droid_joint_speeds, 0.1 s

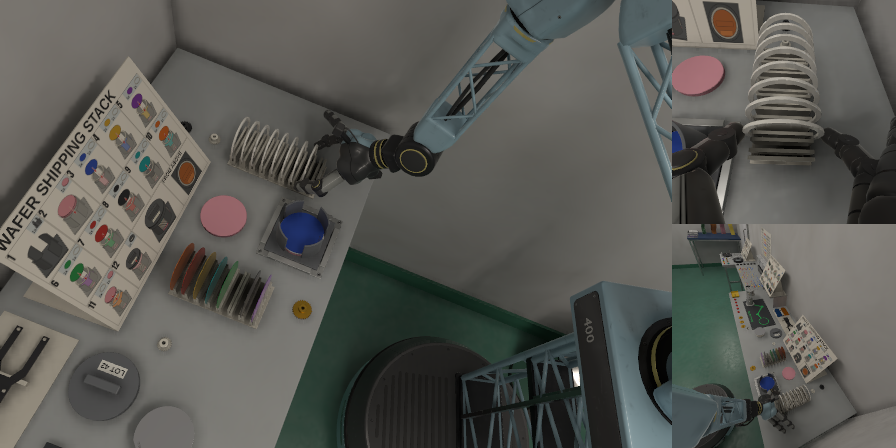R joints 64 65 13 114 -34 -36 76, 571 -464 62, 68 -18 -71, -25 -97 1, 96, tips 0 -61 175, 30 125 157, 0 58 178, -30 124 157. Torso joints 747. Camera 640 159 1008, -13 -45 -88, -98 -9 19

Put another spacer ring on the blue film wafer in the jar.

[0.01, -0.06, 0.02, 0.04, 0.00, 0.03, 0.01, 0.47, 0.000, 0.000, 0.000, 0.000, -0.024, 0.019, 0.000, 0.000, 0.000, 0.000, -0.026, 0.021, 0.001]
